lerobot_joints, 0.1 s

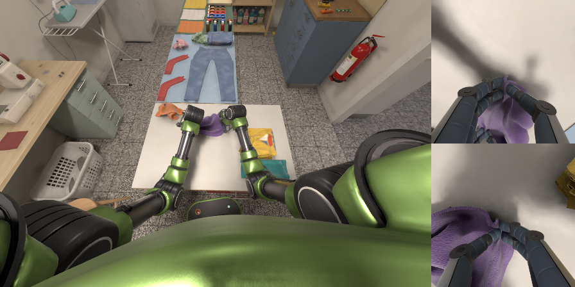R joints -6 10 96 14 -69 158, 580 -145 839, -1 -1 -100, -89 -46 1, 0, tips 0 -12 145, 12 2 147, -12 4 146. L joints -25 14 98 -26 -82 -141, 565 46 887, 0 0 -100, 95 30 0, 2, tips 0 12 145, 12 -7 148, -12 -6 147. Torso joints 628. Base. Head -9 63. Camera 95 -10 1613, 45 -7 -89, -15 -99 0
{"right_j1.pos": -5.9, "right_j2.pos": 9.8, "right_j3.pos": 96.1, "right_j4.pos": 14.2, "right_j5.pos": -69.1, "right_j6.pos": 158.0, "right_grip.pos": 0, "right_thumb_x.pos": 0.0, "right_thumb_y.pos": -12.0, "right_thumb_z.pos": 144.6, "right_index_x.pos": 11.5, "right_index_y.pos": 1.6, "right_index_z.pos": 146.8, "right_middle_x.pos": -11.5, "right_middle_y.pos": 3.7, "right_middle_z.pos": 145.9, "left_j1.pos": -25.3, "left_j2.pos": 14.3, "left_j3.pos": 98.1, "left_j4.pos": -26.4, "left_j5.pos": -82.0, "left_j6.pos": -140.6, "left_grip.pos": 1, "left_thumb_x.pos": 0.0, "left_thumb_y.pos": 12.3, "left_thumb_z.pos": 145.1, "left_index_x.pos": 11.5, "left_index_y.pos": -7.4, "left_index_z.pos": 147.6, "left_middle_x.pos": -11.5, "left_middle_y.pos": -5.7, "left_middle_z.pos": 146.6, "t1.pos": 627.7, "forward.pos": 0.0, "left.pos": 0.0, "turn_left.pos": 0.0, "pan.pos": -8.7, "tilt.pos": 63.0}

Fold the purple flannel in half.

{"right_j1.pos": -6.0, "right_j2.pos": 10.2, "right_j3.pos": 95.0, "right_j4.pos": 14.2, "right_j5.pos": -68.5, "right_j6.pos": 158.0, "right_grip.pos": 0, "right_thumb_x.pos": 0.0, "right_thumb_y.pos": 13.4, "right_thumb_z.pos": 130.2, "right_index_x.pos": 11.5, "right_index_y.pos": -20.0, "right_index_z.pos": 134.3, "right_middle_x.pos": -11.5, "right_middle_y.pos": -14.9, "right_middle_z.pos": 135.2, "left_j1.pos": -25.3, "left_j2.pos": 14.4, "left_j3.pos": 98.0, "left_j4.pos": -26.3, "left_j5.pos": -81.9, "left_j6.pos": -140.6, "left_grip.pos": 0, "left_thumb_x.pos": 0.0, "left_thumb_y.pos": -15.1, "left_thumb_z.pos": 128.9, "left_index_x.pos": 11.5, "left_index_y.pos": 16.0, "left_index_z.pos": 134.1, "left_middle_x.pos": -11.5, "left_middle_y.pos": 15.6, "left_middle_z.pos": 134.7, "t1.pos": 627.5, "forward.pos": 0.0, "left.pos": 0.2, "turn_left.pos": 0.0, "pan.pos": -8.7, "tilt.pos": 63.0}
